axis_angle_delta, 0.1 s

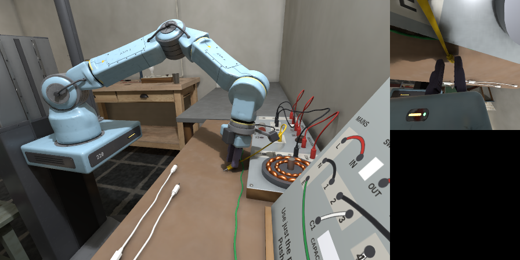R 635 -27 28, -17 -11 -98, 57 -82 -1, 21. Base. Camera 693 -494 304, -31 88 -35, 95 31 -7

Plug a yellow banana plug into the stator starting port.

position: -0.1 0.1 -0.9; rotation: 0.55 -0.81 0.21 0.1
base: 0.0 0.0 0.0
